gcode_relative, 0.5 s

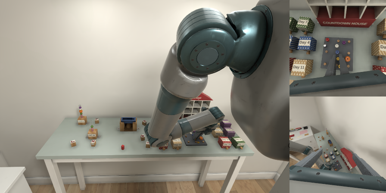R 541 -34 598, 23 73 -65, 91 -40 -13, 128. L 515 68 27, 37 16 -92, 39 -92 0, 12. Base. Camera -265 318 662, 90 11 -43, 13 -99 4

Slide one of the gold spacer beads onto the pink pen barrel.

T2 G91 G1 X-0.5 Y1.5 Z74.2 A0.0 B0.0 C0.0 S10.3
